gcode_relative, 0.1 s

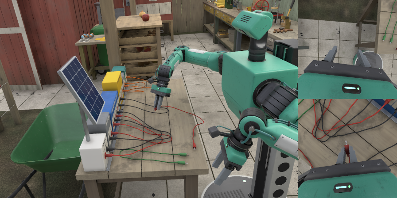R 497 -220 942, 32 28 -91, 66 -75 0, 13. L 397 449 1034, 41 -11 -91, -25 -97 0, 66. Base. Camera 647 1037 1610, -8 -90 -44, -99 12 -8

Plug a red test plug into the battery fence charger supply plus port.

T1 G91 G1 X6.5 Y-23.8 Z0.3 A-0.1 B0.0 C-4.0 S0.0
